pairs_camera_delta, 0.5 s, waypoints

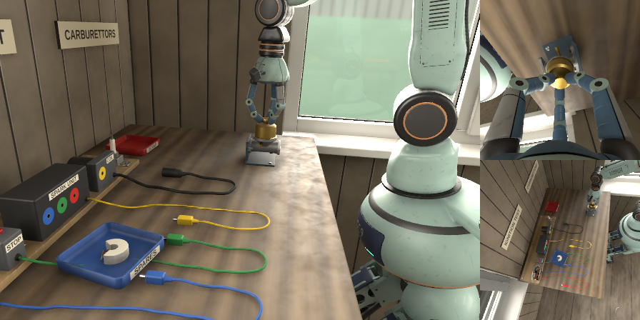R 68 -107 882, -4 93 35, -55 -32 77, 17, tips 0 -17 146, 14 9 146, -14 8 146. Base. Camera 325, 4 -93 -36

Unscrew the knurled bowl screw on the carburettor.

position x=+0 y=+0 z=-1 rotation rx=+2.8 ry=-63.8 rz=-24.0 grip=-15 thumb thumb_x=+0 thumb_y=+12 thumb_z=-6 index index_x=-13 index_y=-11 index_z=-9 middle middle_x=+16 middle_y=-7 middle_z=-9
